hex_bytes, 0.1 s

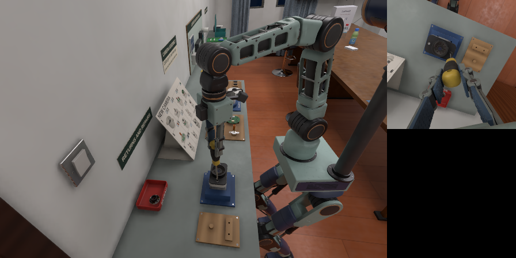R 38 438 467, 1 100 0, 46 0 -89, 31. Base. Camera 731, -4 61 79, 100 7 0

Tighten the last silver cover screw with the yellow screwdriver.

8047FA8007FE801941FFF800800800
